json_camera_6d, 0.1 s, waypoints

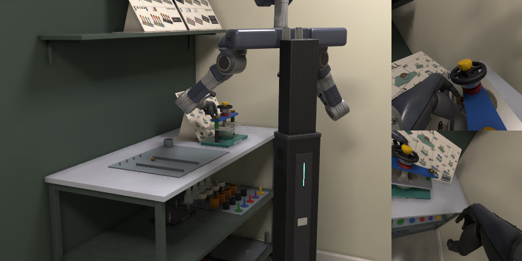R 478 -143 2828, 0 98 20, -37 -19 91, 28, tips 15 17 125, 15 76 126, 6 44 74, -10 40 66, -22 39 60. L 113 -66 2885, 44 83 34, -27 49 -83, 3, tips 15 -34 124, 16 -59 125, 7 -45 63, -10 -43 56, -22 -41 51. Base. Camera 644, -1 -98 -20
{"right": {"position": [0.478, -0.143, 2.828], "rotation": [-0.928, 0.078, -0.364, -0.372, -0.186, 0.909], "gripper": 0.028, "thumb": [0.015, 0.017, 0.125], "index": [0.015, 0.076, 0.126], "middle": [0.006, 0.044, 0.074], "ring": [-0.010, 0.040, 0.066], "little": [-0.022, 0.039, 0.060]}, "left": {"position": [0.113, -0.066, 2.885], "rotation": [0.856, -0.277, -0.436, -0.265, 0.488, -0.832], "gripper": 0.003, "thumb": [0.015, -0.034, 0.124], "index": [0.016, -0.059, 0.125], "middle": [0.007, -0.045, 0.063], "ring": [-0.010, -0.043, 0.056], "little": [-0.022, -0.041, 0.051]}, "base": [0.000, 0.000, 0.000]}

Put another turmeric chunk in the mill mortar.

{"right": {"position": [0.479, -0.142, 2.829], "rotation": [-0.928, 0.067, -0.367, -0.373, -0.184, 0.909], "gripper": 0.028, "thumb": [0.015, 0.017, 0.125], "index": [0.015, 0.076, 0.126], "middle": [0.006, 0.044, 0.074], "ring": [-0.010, 0.040, 0.066], "little": [-0.021, 0.039, 0.059]}, "left": {"position": [0.123, -0.045, 2.895], "rotation": [0.859, -0.276, -0.432, -0.262, 0.488, -0.832], "gripper": 0.000, "thumb": [0.016, -0.040, 0.123], "index": [0.017, -0.052, 0.123], "middle": [0.007, -0.044, 0.065], "ring": [-0.010, -0.043, 0.057], "little": [-0.021, -0.041, 0.052]}, "base": [0.000, 0.000, -0.001]}
